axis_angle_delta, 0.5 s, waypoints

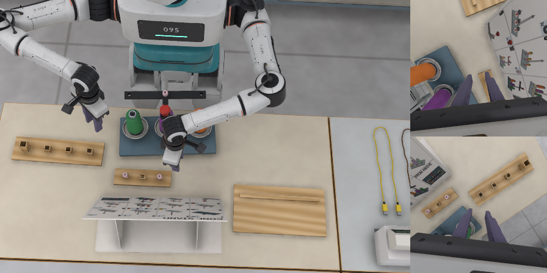R 372 -245 188, 6 -6 -100, -70 -72 0, 36. L 473 36 133, 0 3 -100, 98 -21 -1, 36. Base. Camera 1084 93 1677, -42 2 -91, -4 100 4

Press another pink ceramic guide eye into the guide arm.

right position: 0.0 0.0 0.0
left position: 1.6 -6.1 -5.5; rotation: -0.04 -0.01 1.00 34.2
base: 0.0 0.0 0.0
